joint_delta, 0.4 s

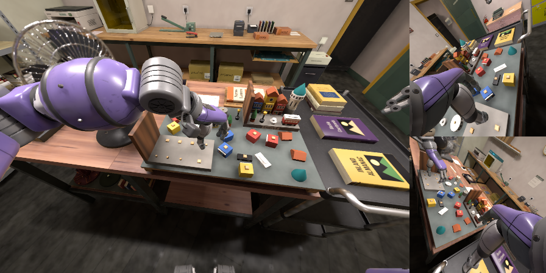R joints 20 68 50 113 95 -107 -12, 329 -429 284, 0 0 -100, 88 48 0, 96, tips 15 -12 123, 21 106 124, 4 106 125, -13 107 122. L joints 102 36 -81 126 65 -68 38, 401 -22 154, 0 0 -100, -60 80 0, 53, tips 15 -13 124, 24 -80 125, 6 -80 125, -10 -41 66. Torso joints 478. Base. Head 0 49. Camera 140 0 466, 66 0 -75, 0 -100 0

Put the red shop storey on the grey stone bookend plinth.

Rt500500500i500500500r500500500 L470430473443545567324501t500500500i500500500r500500500
